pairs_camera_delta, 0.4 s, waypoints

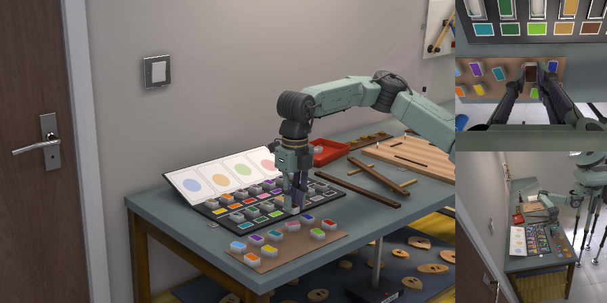R 161 125 1467, 1 94 34, 79 -21 57, 21. Base. Camera 685, -1 -94 -34

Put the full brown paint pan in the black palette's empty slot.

position x=+18 y=-41 z=+113 rotation rx=-0.1 ry=-0.9 rz=-0.6 grip=-10 | base forward=+0 left=+0 turn_left=+0.0
